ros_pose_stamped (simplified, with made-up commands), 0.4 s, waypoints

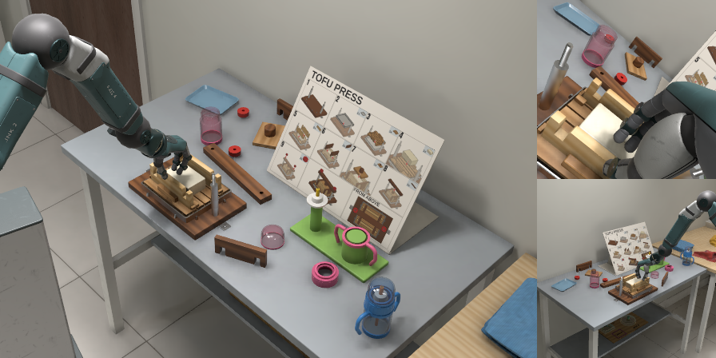R 302 -510 919, 11 1 -99, 26 -96 2, 20, tips 15 30 125, 21 64 125, 4 64 126. Base. Camera -1076 37 2137, 65 -39 -65, -51 -86 1
pose: {position: {x: 0.3020, y: -0.5101, z: 0.9191}, orientation: {x: 0.990, y: 0.134, z: 0.054, w: 0.001}}
gripper: {position: 0.0196}
thumb: {thumb_x: 0.0153, thumb_y: 0.0295, thumb_z: 0.1247}
index: {index_x: 0.0214, index_y: 0.0639, index_z: 0.1254}
middle: {middle_x: 0.0037, middle_y: 0.0645, middle_z: 0.1256}
base: {forward: 0.0000, left: 0.0000, turn_left: 0.000}

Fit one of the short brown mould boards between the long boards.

pose: {position: {x: 0.2586, y: -0.5136, z: 0.9438}, orientation: {x: 0.954, y: 0.279, z: -0.076, w: 0.077}}
gripper: {position: 0.0277}
thumb: {thumb_x: 0.0153, thumb_y: 0.0253, thumb_z: 0.1238}
index: {index_x: 0.0214, index_y: 0.0680, index_z: 0.1254}
middle: {middle_x: 0.0037, middle_y: 0.0688, middle_z: 0.1249}
